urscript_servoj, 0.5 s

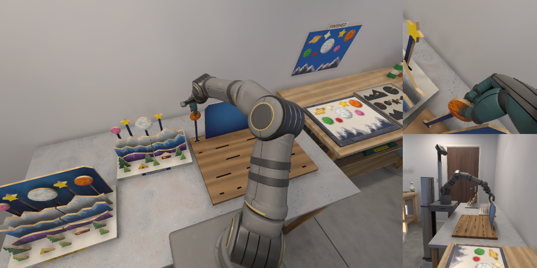R joints 37 41 47 85 -44 37 22, 605 -25 201, -10 0 -100, 100 1 -10, 1, tips 13 32 104, 18 46 105, 4 46 106. Torso joints 590. Base. Head -18 49. Camera 14 134 760, 62 -20 -75, -31 -95 0
servoj([0.6529, 0.7220, 0.8147, 1.4870, -0.7663, 0.6492, 0.3833])
rq_move(251)
set_thumb([0.013, 0.032, 0.104])
set_index([0.018, 0.046, 0.105])
set_middle([0.004, 0.046, 0.106])
set_torso([0.590])
set_base([0.000, 0.000, 0.0000])
set_head([-0.3140, 0.8549])

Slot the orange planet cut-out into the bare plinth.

servoj([0.6350, 0.6728, 0.8231, 1.4535, -0.7463, 0.6717, 0.4101])
rq_move(254)
set_thumb([0.014, 0.045, 0.100])
set_index([0.018, 0.039, 0.103])
set_middle([0.004, 0.041, 0.104])
set_base([0.000, 0.000, -0.0001])
